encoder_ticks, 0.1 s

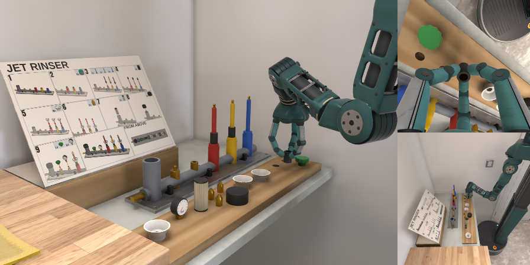R joints 0 5 109 -35 -92 -126, 429 -65 59, -1 0 -100, -46 89 0, 16, tips 0 -16 151, 14 8 152, -15 9 152. Torso joints 739. Base. Camera -339 673 382, 84 -48 -25, -50 -87 0
2053,2105,3290,1654,997,609,16,0,-16,151,14,8,152,-15,9,152,739,0,0,2048

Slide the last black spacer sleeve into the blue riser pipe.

2054,2128,3298,1653,971,590,2,0,-5,146,-1,0,143,0,-1,143,739,0,0,2048
